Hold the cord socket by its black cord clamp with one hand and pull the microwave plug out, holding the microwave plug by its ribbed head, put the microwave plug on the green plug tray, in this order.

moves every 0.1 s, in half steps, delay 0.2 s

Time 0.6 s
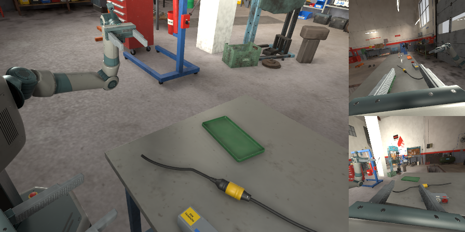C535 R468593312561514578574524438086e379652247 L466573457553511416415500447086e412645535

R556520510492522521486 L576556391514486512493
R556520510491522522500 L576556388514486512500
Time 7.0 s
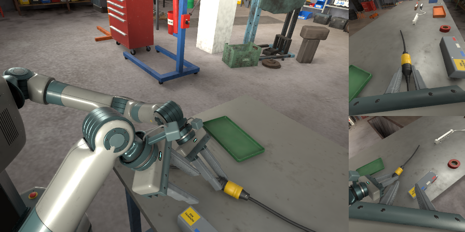C535 R517612333559579517489528405055e427614282 L540641359564565458445500416033e450635448

R541534552488530531500 L418488503
R538540555486532532500 L415492503499498499500
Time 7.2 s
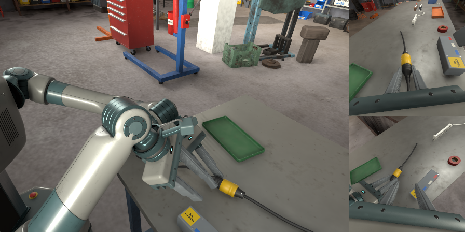C535 R521615337554584511481524405055e431611290 L535640360564565458445500416033e449636450

R531546553486532532500e538442626 L415496503e492536515
R525552553488532531500 L415502503
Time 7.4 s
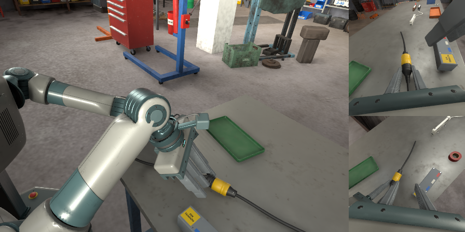C535 R524618341547588504471519406055e435607299 L528639360564564458446500416033e449638452

R515558546486530529500 L423508503
R506558538489528527500 L433512502
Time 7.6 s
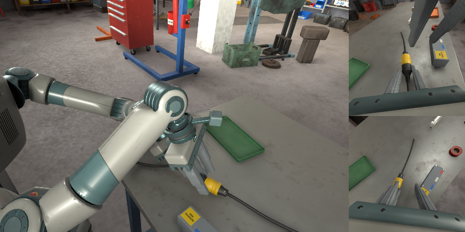C535 R526622345538592497462513409055e437602309 L522640360565564459446500416033e448641453

R499552528491524522500 L450516503
R492542518494518517500 L466514502
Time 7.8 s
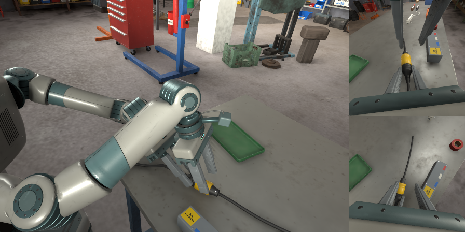C535 R528627349530595491454507412055e439599318 L516641360565564459446500416033e448644454

R493526510495512510500 L482510501
hold
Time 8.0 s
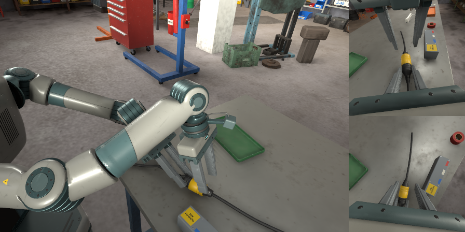C535 R527631350524596488448502414055e440599324 L513642360565564459446500416033e447646455

R496502501499502501500 L496500498500500500500
hold
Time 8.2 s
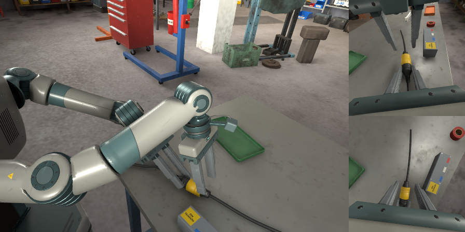C535 R527632351522597486446500416055e440599326 L512643360565564459446500416033e447646455

hold
hold
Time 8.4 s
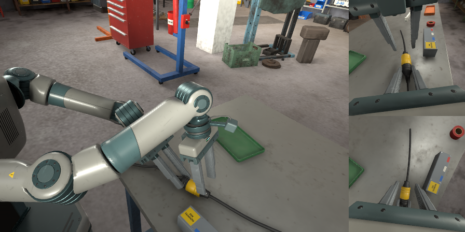C535 R527632351522597486446500416055e440599327 L512643360565564459446500416033e447646455

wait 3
R496500498
hold
hold
R497498500
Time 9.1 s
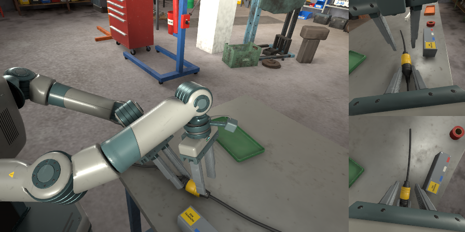C535 R527633351522597486446500416055e440599326 L512643360565564459446500416033e447646455

hold
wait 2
R500510500
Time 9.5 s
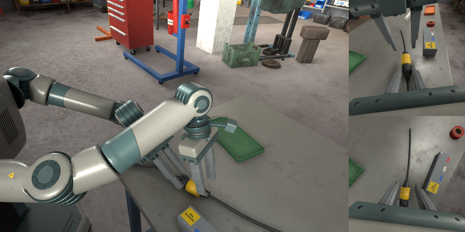C535 R527633351522597486446500416055e440599326 L512643360565564459446500416033e447646455

R503526497500502500500
R507546496
R509560495
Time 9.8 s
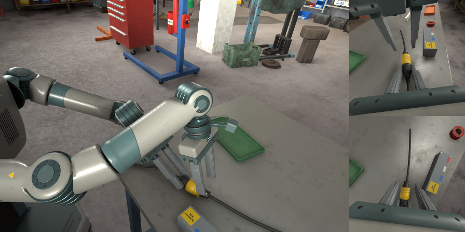C535 R527633351522597486446500416055e440599326 L512643360565564459446500416033e447646455

R509558495
R504548496
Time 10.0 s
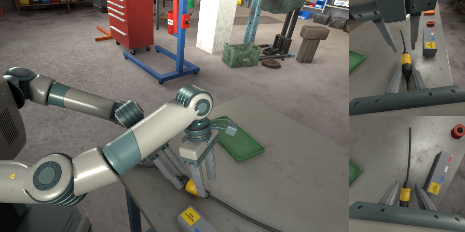C535 R528637350522597486446500416055e441602326 L512643360565564459446500416033e447646455

R503530497
hold
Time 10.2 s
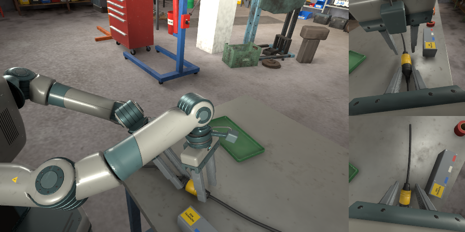C535 R529642350522597486445500416055e441605326 L512643360565564459446500416033e447646455

hold
R497500500500500500460
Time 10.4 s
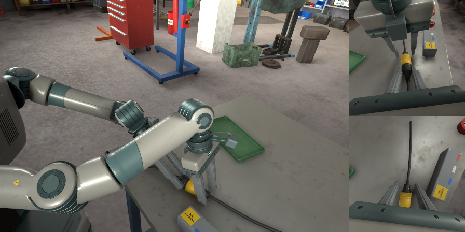C535 R529644350522597486445500416055e441606325 L512643360565564459446500416033e447646455

R497498500500500500460
R496498501500500500460
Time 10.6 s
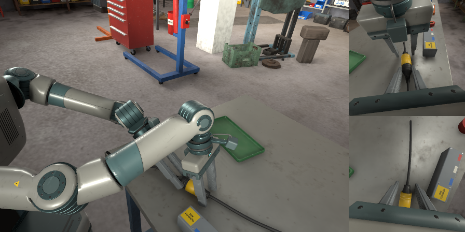C535 R529645349522597486446500416055e441606325 L512643360565564459446500416033e447646455

R496498501500500500475
hold
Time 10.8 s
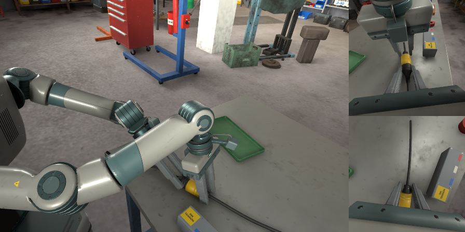C535 R529645349521597486445500416025e441606325 L512643360565564459446500416033e447646455

hold
L491496514500488500500
L484496524500480500500
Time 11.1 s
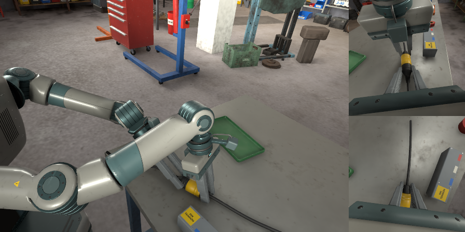C535 R529645349522597486446500416025e441606325 L512643360565564459446500416033e447646455

L478496521500490500500
L477498511500506500500
